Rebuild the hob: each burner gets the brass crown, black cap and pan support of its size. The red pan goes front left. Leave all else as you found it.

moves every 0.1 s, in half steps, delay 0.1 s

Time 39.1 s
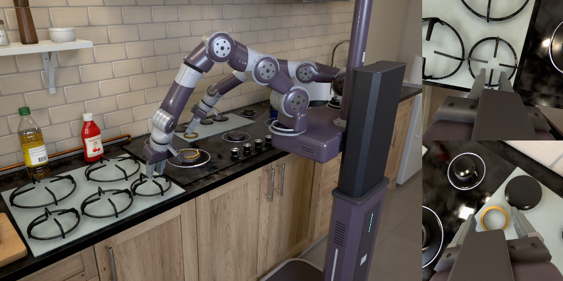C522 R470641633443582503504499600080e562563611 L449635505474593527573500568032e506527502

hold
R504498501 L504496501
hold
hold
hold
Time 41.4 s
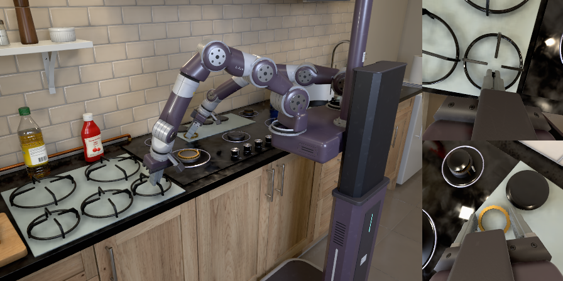C522 R470647633443582502504500600071e562569611 L449644506475593528573500568006e502533501

R506484500500500500490 L502482499
R512468499 L502462501
R539458498500496500500 L503434512501502502500
R569458496500494500500 L503418526501504502500
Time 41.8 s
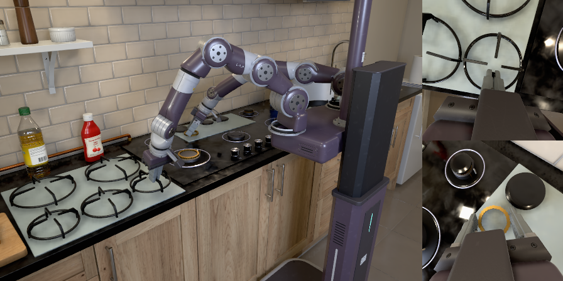C522 R471643633443582502504500600071e562565611 L448639506475593527573500568006e504531502

R592468496498494501500 L499436558500504500500
R606480495500492500500e543418507 L495464588
R609488496499492498500e547430506 L490484604502504501500
R609490496499492498500e552444507 L491494606502506501500e497502526
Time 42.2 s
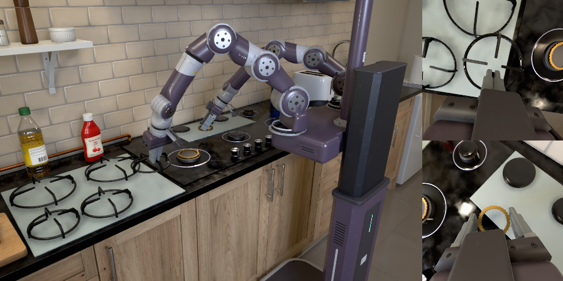C522 R491637632442581500498499600071e570544612 L447628521475593527575500566006e508522511

R608490494499492498500 L492496603
R608488492499494498500 L493494605501504502500
R599490492498494501500 L495492605
R590492495 L493494607502504501500
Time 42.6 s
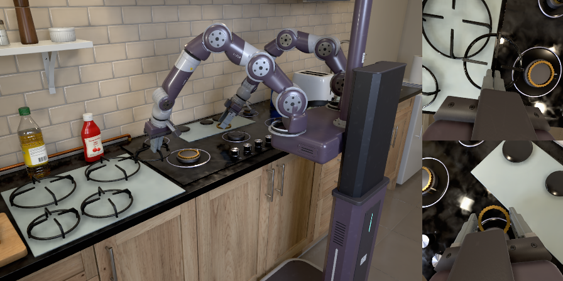C522 R514635631442582497494500600071e583533613 L445628544476593528577500564006e506523523

R569496496499496498500 L491496606
R548502495 L488496604502502501500
R528508497 L491496606
R512512499 L491494606
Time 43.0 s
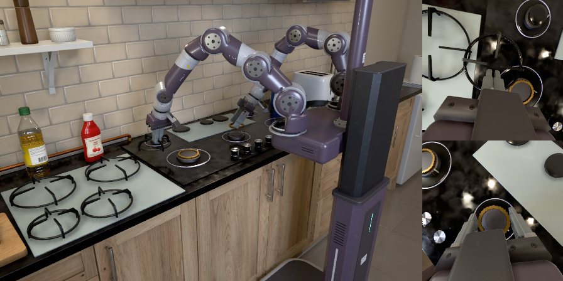C522 R527634631443582495492500600071e593530613 L442628568477593528578500563006e505526536

R504508501 L491492606
L493494607502500501500
R504500499 L493494607502498501500
L492494602502496501500
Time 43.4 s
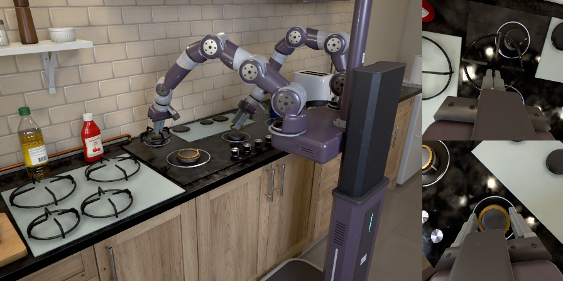C522 R527636631443582495492500600071e593531613 L440628591477593528578500563006e505532549

L492494593
L494496580502498501500
L495500559503498503500
L498504538503498503500
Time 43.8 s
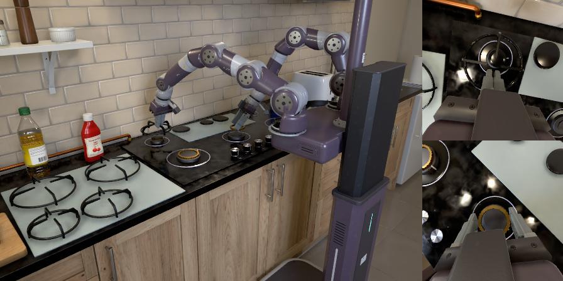C522 R527636631443582495491500600071e593531613 L438628611476593528576500565006e504541560

L501508518
L501510504
L502508499
hold
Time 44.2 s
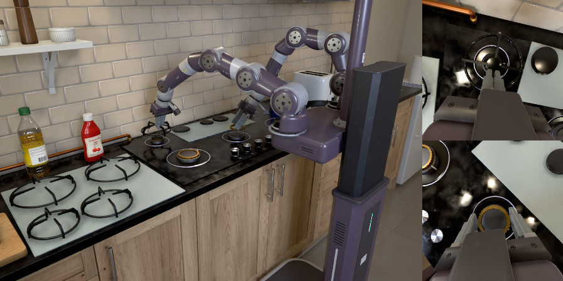C522 R527636631443582495491500600071e593531613 L438631614476593528576500566006e504546563

hold
hold
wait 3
R503510497499500511500 L504506499
R503520495499500519500 L503518497
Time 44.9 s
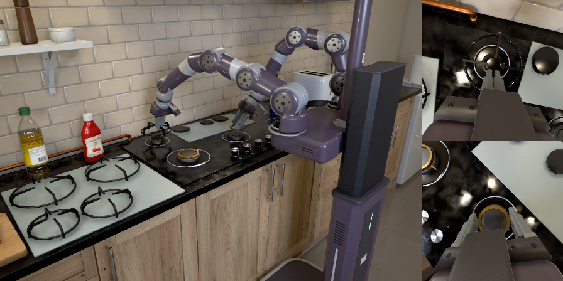C522 R527637631442581495491500600071e593531613 L438631614475593528576500566006e504546563

R503524497499500519500 L503522497
R504520501500500515500 L504522499
R504514501500500508500 L504524499
R502510499 L502524499
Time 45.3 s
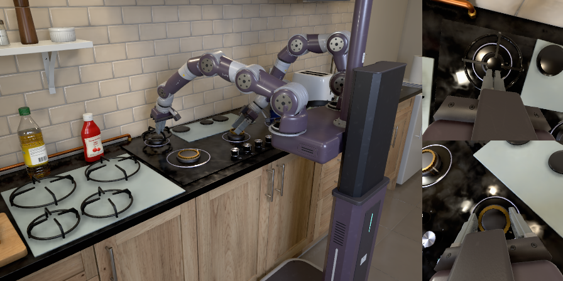C522 R527642630433574494491500600071e596539613 L438638614476593528576500565006e503550564

R498506499 L502518499
R495504497499500498500 L504510499
R499506496500500485500 L504506499
R501506498502500475510 L504506499500500500518
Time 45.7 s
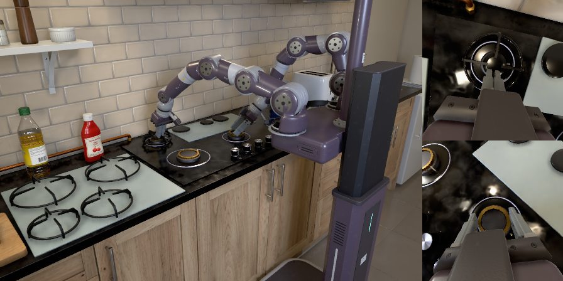C522 R526644630434575494491500600071e595541614 L438642614476593528576500566006e502553564

R502502499503500481504
R502500499
hold
hold
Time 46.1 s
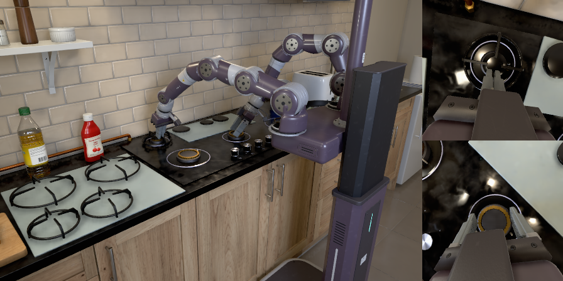C522 R526645630443582495491500600075e591538614 L438643614476593528576500566020e502554564

hold
L502496499
R503496495 L502482499
R504496493 L506470507
R505498503 L522474536503506503500
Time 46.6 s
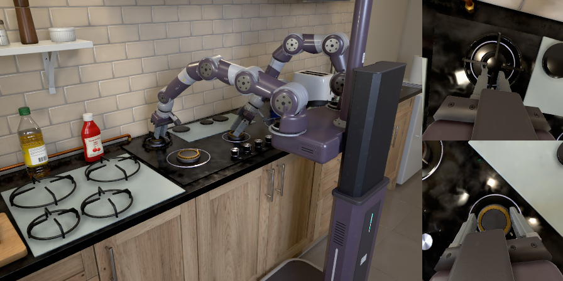C522 R526645630443582495491500600075e591538613 L437642614476593528576500566024e502553564

R503498512 L536484567508514508540
R502498508 L544492588511518510540
R501496498500500500509 L546496595512518507540
R501488496 L546500595512518507532
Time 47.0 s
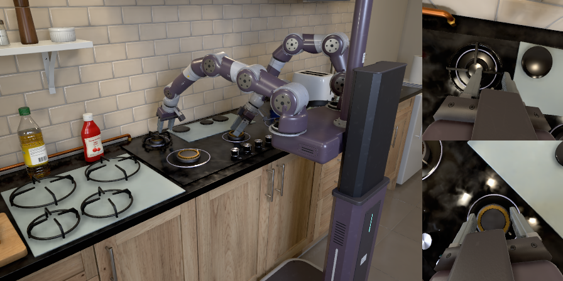C522 R526645631443582495491500600075e591538614 L444638627474590535581500559062e506552569

R501480498 L546498593513518509500
R501476502500502500500 L546498587512516507500
R493474512500504500500 L541498576512514505500
R473482538501510502500 L531500562509512504500
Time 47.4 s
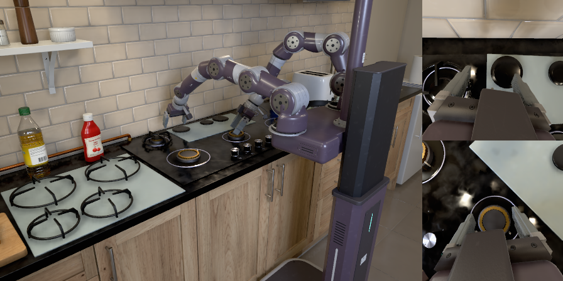C522 R526641631443582495492500600084e591535613 L453638648475585546588500548094e511557577

R453494566499518502500 L520504544507508502500
R441496582499522504500 L512510524
R438496587501524504500 L506514507
R440494586501522504500 L502508499502500501500
